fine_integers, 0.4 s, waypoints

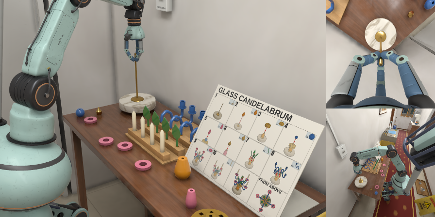R 506 104 257, -1 0 -100, 0 100 0, 1, tips 0 -8 147, 7 5 146, -8 5 147. Base. Camera -538 -1146 669, 65 66 -38, 71 -70 -1
50638,10437,25744,-2,-31336,44,123,0,-753,14666,691,480,14649,-825,548,14674,0,0,0

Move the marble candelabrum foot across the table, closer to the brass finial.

40865,7717,26407,-4,-31331,36,3596,0,2076,12668,-2496,-1387,11613,2492,-1498,11535,-16,-9,-2
